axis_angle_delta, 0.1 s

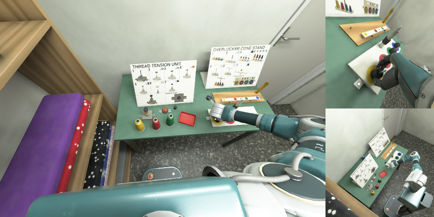R 418 -410 39, 0 -1 -100, 25 -97 0, 31, tips 16 24 124, 24 70 125, 6 69 125, -10 43 56, -22 42 51. Base. Head -5 60. Camera 119 -11 758, 50 -4 -87, -9 -100 0

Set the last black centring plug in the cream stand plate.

position: 0.0 0.0 0.1; gripper: 1.6; thumb: 0.0 0.6 -0.1; index: 0.0 -0.2 0.0; middle: 0.0 -0.3 0.0; ring: 0.0 0.0 0.0; little: 0.0 0.0 0.0
base: 0.0 0.0 0.0
head: 0.1 -0.1
